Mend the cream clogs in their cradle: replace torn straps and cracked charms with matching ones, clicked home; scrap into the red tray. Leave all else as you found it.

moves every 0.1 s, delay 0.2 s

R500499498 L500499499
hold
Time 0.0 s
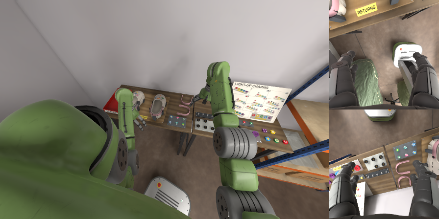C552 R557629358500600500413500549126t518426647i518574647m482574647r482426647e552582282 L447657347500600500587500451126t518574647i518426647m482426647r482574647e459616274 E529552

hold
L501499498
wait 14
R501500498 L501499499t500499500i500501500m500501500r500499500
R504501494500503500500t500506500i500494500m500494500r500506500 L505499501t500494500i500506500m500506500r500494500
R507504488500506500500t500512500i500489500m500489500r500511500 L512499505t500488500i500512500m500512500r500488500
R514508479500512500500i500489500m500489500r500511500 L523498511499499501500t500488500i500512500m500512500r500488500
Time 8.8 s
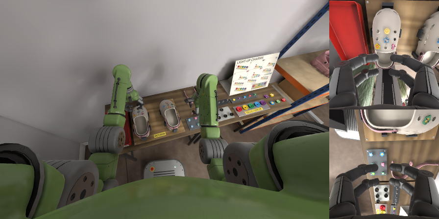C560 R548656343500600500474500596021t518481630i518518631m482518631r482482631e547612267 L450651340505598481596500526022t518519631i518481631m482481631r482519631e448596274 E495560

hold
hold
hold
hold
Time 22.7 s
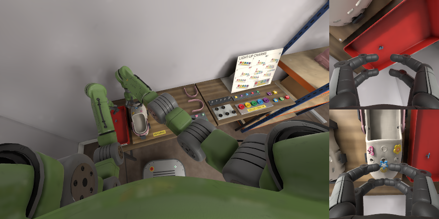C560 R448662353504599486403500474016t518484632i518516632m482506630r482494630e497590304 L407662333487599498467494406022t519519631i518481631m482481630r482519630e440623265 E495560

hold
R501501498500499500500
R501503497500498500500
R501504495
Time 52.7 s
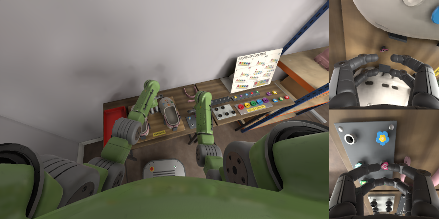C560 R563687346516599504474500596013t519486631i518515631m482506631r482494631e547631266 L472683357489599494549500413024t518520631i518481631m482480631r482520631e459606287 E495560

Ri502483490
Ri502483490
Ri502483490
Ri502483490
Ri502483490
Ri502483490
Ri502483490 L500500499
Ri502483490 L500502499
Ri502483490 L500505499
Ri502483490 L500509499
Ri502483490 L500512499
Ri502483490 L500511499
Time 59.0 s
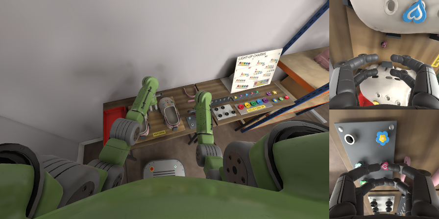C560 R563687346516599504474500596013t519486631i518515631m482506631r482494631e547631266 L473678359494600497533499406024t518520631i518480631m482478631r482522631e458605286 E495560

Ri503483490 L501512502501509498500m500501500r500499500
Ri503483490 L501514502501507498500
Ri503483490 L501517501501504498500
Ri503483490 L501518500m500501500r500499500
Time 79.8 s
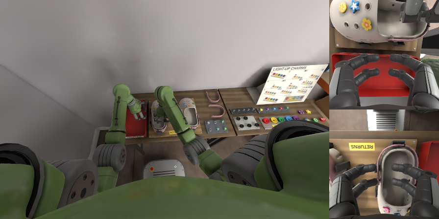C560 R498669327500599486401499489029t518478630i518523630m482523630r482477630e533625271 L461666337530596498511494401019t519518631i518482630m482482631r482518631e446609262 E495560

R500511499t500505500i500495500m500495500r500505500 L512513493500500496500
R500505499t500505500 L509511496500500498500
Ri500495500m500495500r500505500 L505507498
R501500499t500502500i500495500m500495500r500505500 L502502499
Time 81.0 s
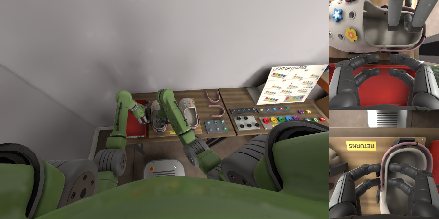C560 R499675328501599486401500489014t519487631i518517631m482513631r482484631e535630270 L467672333538592497510493401019t519518631i518482630m482482631r482518631e447612258 E495560

Rt500513491i500476484m500476482r500524484
hold
hold
Rr500524483
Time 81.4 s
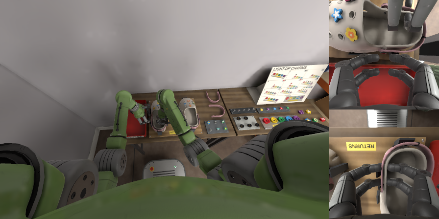C560 R499675328501599486400500490009t519489629i518515629m482511630r482487629e535630270 L468672333538592497510493401019t519518631i518482630m482482631r482518631e447612258 E495560

hold
hold
hold
hold
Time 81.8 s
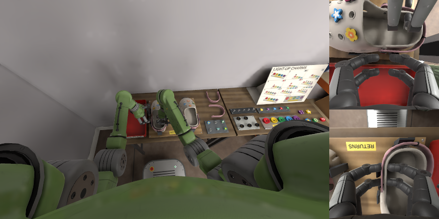C560 R499675328501599486400500490009t519489629i518515629m482511630r482487630e535630270 L468672333538592497510493401019t519518631i518482630m482482631r482518631e447612258 E495560

Rt500507496i500487493m500486492r500513493
Rt500499500i500499500m500499500r500501500
Ri500501500m500501500r500499500
Rt500498500i500502500m500502500r500498500
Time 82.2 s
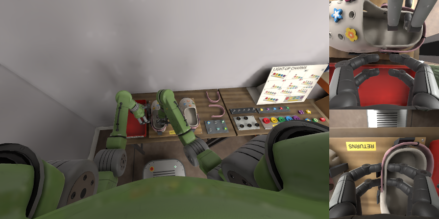C560 R499675328501599486400500490010t519489629i518515630m482511630r482487630e535630270 L468672333538592497510493401019t519518631i518482630m482482631r482518631e447612258 E495560

Rt500498500i500502500r500498500
R501500499500500500500t500497500i500502500m500502500r500497500
Rt500491501i500509500m500511500r500492500
Ri500508500m500513500
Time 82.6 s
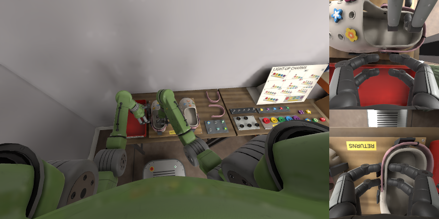C560 R499675328501599486401500489014t519486629i518517630m482513630r482485630e535630270 L467672333538592497510493401019t519518631i518482630m482482631r482518631e447612258 E495560

R500499499i500505500m500509500
Rt500497500i500501500m500503500
Ri500499500
Rm500499500
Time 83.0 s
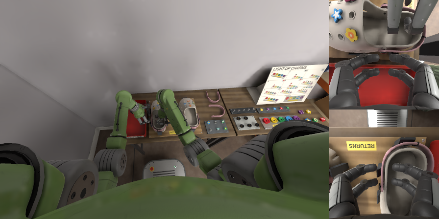C560 R499675328501599486401500490030t519478630i518524630m482524631r482477630e535630270 L467672333538592497510493401019t519518631i518482630m482482631r482518631e447612258 E495560

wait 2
R500499499500501500500e500496499 Le500501501
R500498499500503500500e501495499 Le500502501
R500495498499509501500
R501490499499518502500
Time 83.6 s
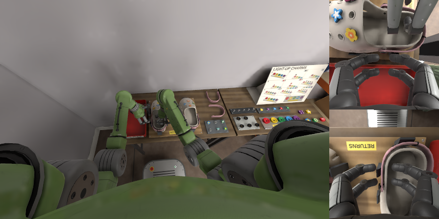C560 R499676328501599486400500491030t519477630i518523630m482523631r482477630e535629270 L467673333538592497510493401019t519518631i518482630m482482631r482518631e447613258 E495560

R501485500498526503500
R502483500496531503500
R504484500495531503500t500505500i500495500m500495500r500504500
R507489500495528503500
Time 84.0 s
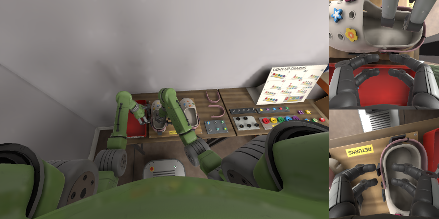C560 R499672328494599485402497519030t519477630i518523630m482523631r482477630e536629270 L467673333538592497510493401019t519518631i518482630m482482631r482518631e447614258 E495560

R510494500495525502500m500495500r500504500
R512497502495522502500t500499500i500498499m500498499
R512499503495522502500t500505497i500490495m500490495r500510495
R512500506494523501500t500499500i500499500m500499500r500501500
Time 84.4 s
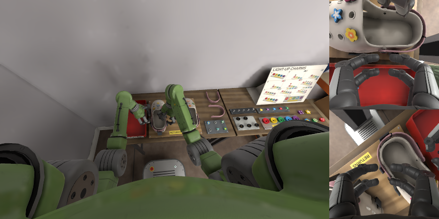C560 R501668328485597482415496553021t519481630i518519630m482519631r482481630e538628270 L467673333538592497510493401019t519518631i518482630m482482631r482518631e447614258 E495560

R511500509492526501500t500506497i500490496m500490496r500510496
R511501513490530502500t500499502i500504503m500504503r500496503
R511502516488532502500
R510502517487533501500
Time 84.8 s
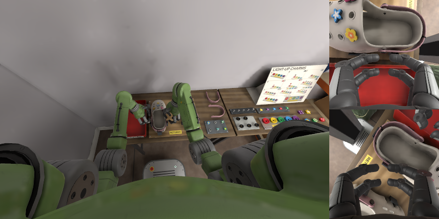C560 R506667331476595480438501579015t519483629i518514628m482514629r482486628e540628271 L467673333538592497510493401019t519518631i518482630m482482631r482518631e447614258 E495560

R506505514489529500500
R501510508491522500500
R497511503495513501500
R495510499
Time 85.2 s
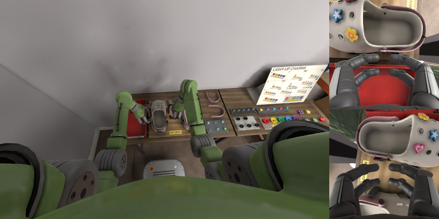C560 R509669337464591477478516596018t519483630i518517630m482517631r482483630e542629277 L467673333538593497510493401019t519518631i518482630m482482631r482518631e447614258 E495560

R496506497500501500500
hold
R500500499
hold
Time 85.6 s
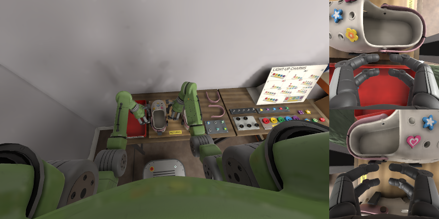C560 R507673338461589477490521597018t519483631i518517630m482517631r482482631e542633277 L467673333538593497510493401019t519518631i518482630m482482631r482518631e447614258 E495560

hold
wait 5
R499502498 L500500499
R497505497 L500501500
R495508496500501500500 L500503500
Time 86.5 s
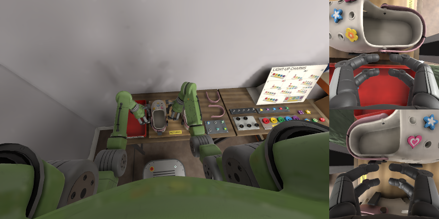C560 R507673338461589477490521597018t519483631i518517630m482517631r482482631e542633277 L467673333538593497510493401019t519518631i518482630m482482631r482518631e447614258 E495560

R495510497t500504500i500497500m500497500r500503500 L501504500
R496508497t500506500i500495500m500495500r500505500 L501504499
R498504498m500495500 L501504499
Rt500504500i500495500m500495500r500505500 L501505499
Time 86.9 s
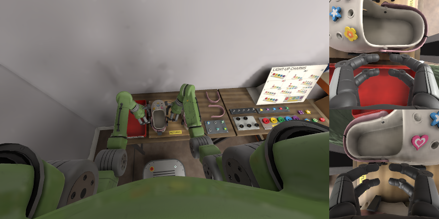C560 R506677337461589477490521597018t519483631i518517631m482517631r482483631e542634276 L468674334538593497510493401019t519518631i518482630m482482631r482518631e447614258 E495560

Rt500498500i500499500m500495500r500505500 L501505499
Rm500495500r500505500 L502504499
Rm500495500r500505500 L502504499
Rm500495500r500505500 L502503499
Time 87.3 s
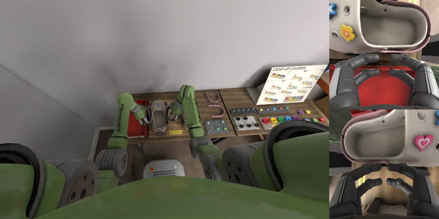C560 R505678337461589477490521597010t519488631i518514631m482511631r482489631e542635276 L468676334538592497510493401019t519518631i518482630m482482631r482518631e447615258 E495560

Rt500501499i500498499m500499499r500501499 L502501499
Rt500503498i500495497m500497497r500503497 L502500499
Rt500504498i500494497m500496496r500504496 Lt500498500i500502500m500503500r500497500
Rt500502500i500497499m500498499r500502499 L501499499t500496500i500505500m500505500r500495500
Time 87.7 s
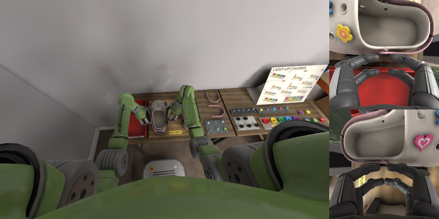C560 R505678337461589477491521597011t519486630i518513631m482507631r482493631e542635276 L469678334538593497510493401019t519518631i518482630m482482631r482518631e447615258 E495560

Rr500501500 Lm500505500r500495500
Lt500496500i500505500m500505500r500495500
Rm500498499 Lt500497500i500505500m500505500r500495500
Rt500502499i500496498r500502498 Lt500497500i500499500m500505500r500495500
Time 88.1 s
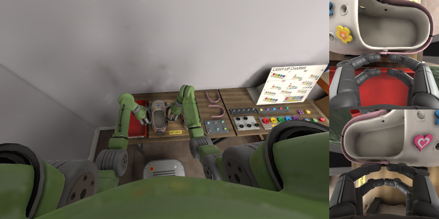C560 R505678337461589477491521597010t519487630i518513630m482507630r482493630e542635276 L469678334538592497510493401012t519514630i518486630m482487631r482513631e447615258 E495560

Ri500495498m500497498r500503498 Lt500501500i500499500m500505500r500495500
Rt500503498i500494497 Lm500505500r500495500
Rm500496497r500504498 Lt500499499i500503499m500501499r500498499
Rt500504498 Lt500496498i500507497m500504497r500496497
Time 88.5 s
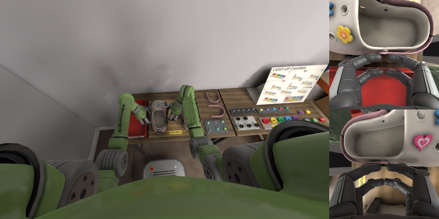C560 R505678337461589477490521597010t519487630i518513630m482506630r482493629e542635276 L469678334538592497510493401011t519513631i518486631m482492631r482508631e447615258 E495560

Rt500503498m500497498r500503498 Lt500495498i500509496m500505496r500495496
Rt500503499i500495498r500502499 Li500507497
Rr500503499 Li500508496
R501500499t500503498i500494497m500496498r500504498 L499500499
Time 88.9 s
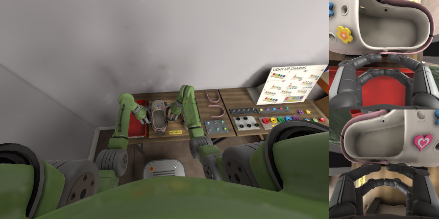C560 R505678337461589477490521597010t519487630i518513630m482506629r482494629e542635276 L469678334538592497510493401010t519513630i518487631m482494630r482506630e447615258 E495560

R504500499 L496500499
R507500500m500497498r500503498 L491500498i500507497m500504498
R510500500t500502499i500497498m500499499r500501499 L487500497500500501500t500497498i500504498m500502499r500498499
R511499500502500498500m500499500r500501500 L481498495501501505500m500501499r500499499
